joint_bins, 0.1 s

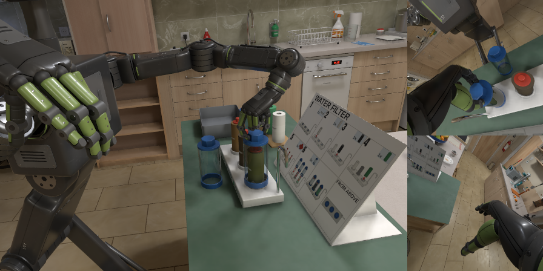R joints 39 111 6 117 112 -87 27, 309 -384 462, 0 0 -100, 100 0 0, 96, tips 15 -12 123, 21 106 124, 4 106 125, -13 107 122, -28 104 102. L joints 94 22 -97 51 128 -108 -120, 510 162 217, 1 0 -100, 89 45 1, 43, tips 15 -17 125, 23 -74 126, 6 -75 126, -10 -40 66, -22 -39 59. Torso joints 443. Base. Camera 543 -652 595, -21 88 -42, 98 19 -9

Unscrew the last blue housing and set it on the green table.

128 128 128 128 128 128 128 255 128 128 128 128 128 128 128 128 128 128 128 128 128 128 128 127 135 131 136 131 137 146 71 129 119 126 128 132 127 128 131 127 128 128 128 128 128 128 128 128 128 128
